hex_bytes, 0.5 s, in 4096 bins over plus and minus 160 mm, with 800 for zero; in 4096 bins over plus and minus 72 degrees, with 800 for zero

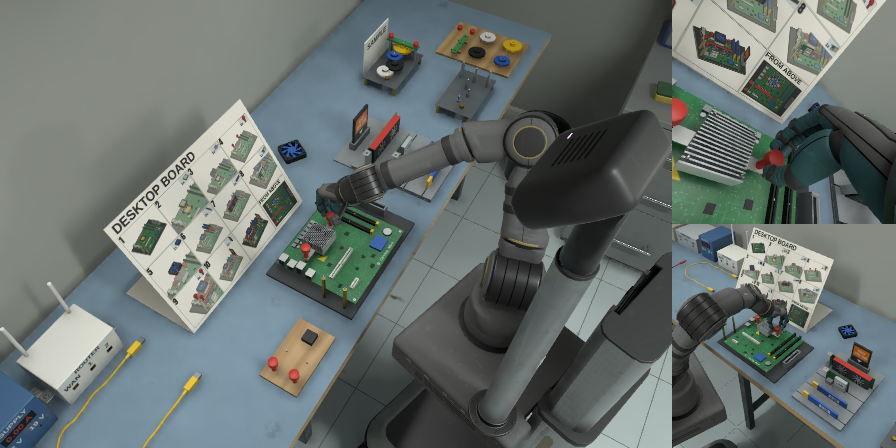R -17 1080 855, 0 100 0, -65 0 76, 17, tips 12 22 104, 21 51 106, 5 51 106. Base. Camera 1157, 0 79 61, 100 0 0

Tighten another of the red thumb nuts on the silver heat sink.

8027FA7FF800800846FFF82B98E7677DC7707B67F47687AA800800800
